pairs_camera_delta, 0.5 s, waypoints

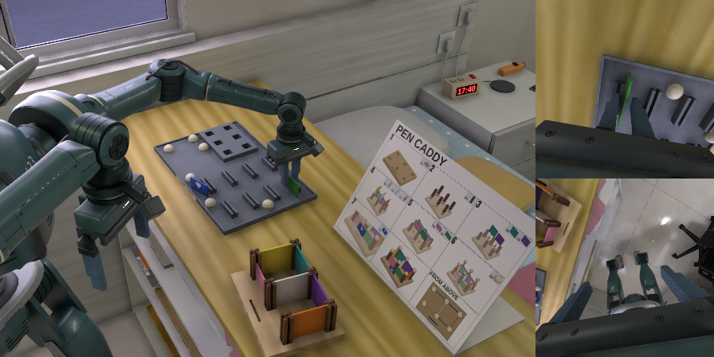R -221 115 919, -1 80 60, -37 56 -74, 110. L 56 1 1547, 0 80 61, -85 31 -41, 20. Base. Camera 980, 1 -80 -60

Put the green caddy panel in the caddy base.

R: position x=+0 y=+0 z=+0 | L: position x=+0 y=-1 z=-1 grip=-20 | base forward=+0 left=+0 turn_left=+0.0
